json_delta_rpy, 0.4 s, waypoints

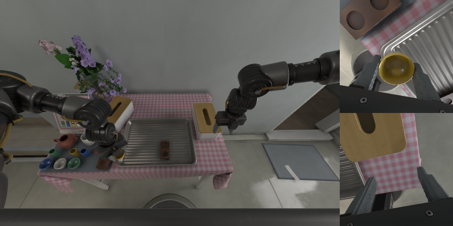R 451 -257 162, 0 0 -100, 4 -100 0, 68. L 360 244 88, 0 1 -100, 68 -73 -1, 53. Base. Head 0 50. Camera 127 0 678, 64 0 -77, 0 -100 0

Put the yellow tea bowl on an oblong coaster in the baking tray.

{"right": {"position": {"x": -0.1, "y": -0.1, "z": 0.1}}, "left": {"position": {"x": 21.2, "y": -148.9, "z": -13.0}, "rotation": {"roll": -0.2, "pitch": -0.1, "yaw": -15.8}, "grip": 0.39}, "head": {"pan": 0.1, "tilt": 0.0}}
